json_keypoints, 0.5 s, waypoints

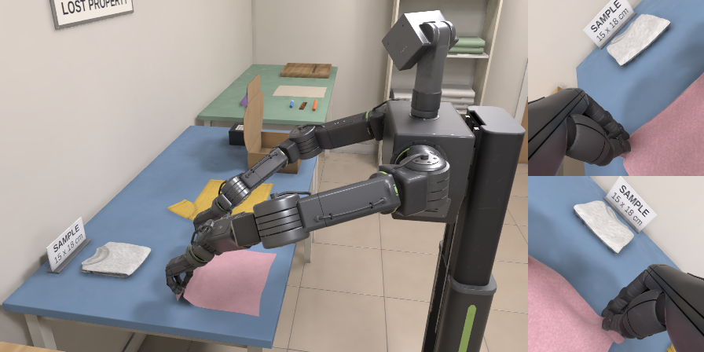R 643 -51 45, 5 0 -100, 100 -1 5, 0, tips 12 34 105, 18 42 105, 3 40 106, -11 38 102, -23 40 92. L 640 172 45, 5 0 -100, -100 1 -5, 0, tips 14 -34 104, 18 -44 106, 4 -40 104, -11 -38 102, -23 -39 92. Base. Camera 247 1091 821, 16 -89 -42, -98 -17 -1
{"right": {"points": [637.2, -51.3, 164.4, 633.1, -50.9, 44.0, 653.0, -51.0, 45.0], "thumb": [12.3, 33.9, 105.1], "index": [18.5, 41.6, 105.4], "middle": [2.8, 39.8, 105.9], "ring": [-10.6, 37.9, 101.7], "little": [-22.8, 39.9, 92.1]}, "left": {"points": [634.2, 172.3, 164.9, 630.1, 172.5, 44.5, 650.0, 172.2, 45.5], "thumb": [13.9, -33.7, 104.2], "index": [17.8, -43.8, 106.0], "middle": [4.1, -39.7, 104.4], "ring": [-10.6, -38.2, 101.7], "little": [-23.5, -39.4, 91.8]}, "base": [0.0, 0.0, 0.000]}

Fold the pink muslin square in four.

{"right": {"points": [620.2, -51.2, 181.2, 621.4, -51.1, 60.8, 641.3, -51.4, 62.6], "thumb": [17.8, 71.6, 82.3], "index": [14.4, 19.3, 92.8], "middle": [4.5, 29.2, 99.8], "ring": [-10.5, 38.3, 101.7], "little": [-22.7, 39.9, 92.1]}, "left": {"points": [618.3, 172.8, 181.9, 619.6, 172.6, 61.5, 639.5, 172.3, 63.4], "thumb": [17.6, -68.0, 83.0], "index": [15.5, -20.4, 93.9], "middle": [4.2, -31.0, 99.5], "ring": [-10.5, -38.4, 102.1], "little": [-23.4, -39.4, 91.8]}, "base": [0.0, 0.1, 0.000]}
